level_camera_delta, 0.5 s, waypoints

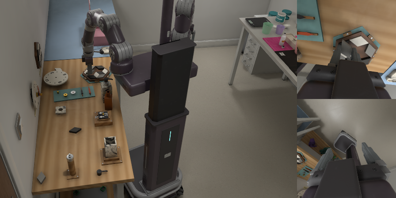R 288 1060 1861, 0 100 0, 97 0 -23, 94. L -341 1267 1780, 0 100 -2, -17 2 99, 35. Base. Camera 1336, 3 64 76, 100 -5 0

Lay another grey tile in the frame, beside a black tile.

R500500500 L505511527502499500492 B500500500
